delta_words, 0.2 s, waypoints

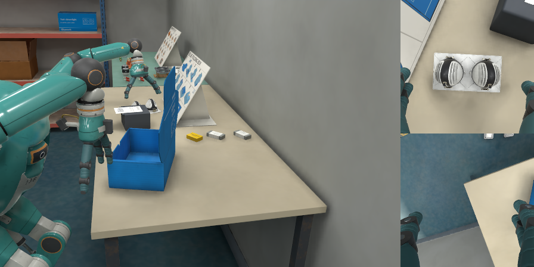R -236 422 772, 0 100 -2, 7 2 100, 126, tips 0 -75 145, 12 74 147, -12 74 147. L -262 505 1710, 18 95 -25, -82 0 -57, 126, tips 0 86 139, 12 -85 140, -12 -85 140. Base. Camera 591, 1 38 93, 100 -3 0

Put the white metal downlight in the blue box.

R right 0 tipaway 0t500501500i500500499m500500499 L down 20 tipaway 0t500500500i500500499m500500499 B500500500
